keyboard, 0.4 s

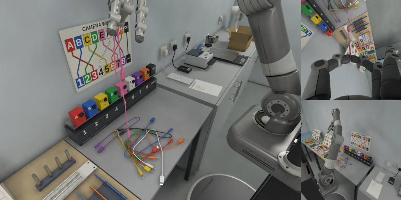R -93 122 492, -35 90 -24, 41 -8 -91, 0, tips 0 -12 159, 30 108 170, 0 8 161, -30 94 177. Base. Camera 1558, 0 60 80, 100 -1 0

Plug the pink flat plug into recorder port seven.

-
